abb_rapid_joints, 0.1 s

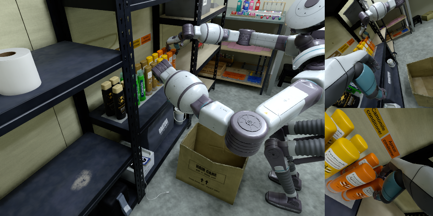R joints 123 37 -75 79 33 -77 37, 1035 -296 783, 14 -43 -89, 99 -2 16, 33, tips 22 30 153, 30 84 155, 6 84 154. L joints 110 65 -62 98 112 -64 -44, 778 295 758, 5 -14 -99, -35 92 -15, 74, tips 21 -11 153, 30 -105 155, 6 -105 155. Torso joints 166. Base. Camera 350 1212 1339, 38 -74 -55, -89 -46 0
T_ROB_R: MoveAbsJ [123.5,37.0,-75.0,78.6,33.0,-77.2,36.6], vmax, fine, tool0;
T_ROB_R: g_MoveTo 33.4;
T_ROB_R: Set_thumb [22.0,30.1,153.1];
T_ROB_R: Set_index [29.9,83.9,154.6];
T_ROB_R: Set_middle [5.6,83.9,154.3];
T_ROB_L: MoveAbsJ [110.2,64.9,-62.1,98.2,112.0,-63.8,-43.6], vmax, fine, tool0;
T_ROB_L: g_MoveTo 73.9;
T_ROB_L: Set_thumb [21.1,-10.7,153.3];
T_ROB_L: Set_index [29.8,-105.1,154.6];
T_ROB_L: Set_middle [5.8,-104.9,154.9];
Set_torso [166.1];
Set_base [0.0,0.0,0.0];

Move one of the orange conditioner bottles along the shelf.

T_ROB_R: MoveAbsJ [123.2,37.0,-75.0,78.5,32.8,-77.1,36.8], vmax, fine, tool0;
T_ROB_R: g_MoveTo 18.5;
T_ROB_R: Set_thumb [22.0,36.1,152.1];
T_ROB_R: Set_index [29.9,79.9,153.6];
T_ROB_R: Set_middle [5.6,81.9,153.2];
T_ROB_L: g_MoveTo 74.0;
T_ROB_L: Set_thumb [21.2,-10.1,153.3];
T_ROB_L: Set_index [30.2,-104.7,154.6];
T_ROB_L: Set_middle [5.8,-105.4,154.9];
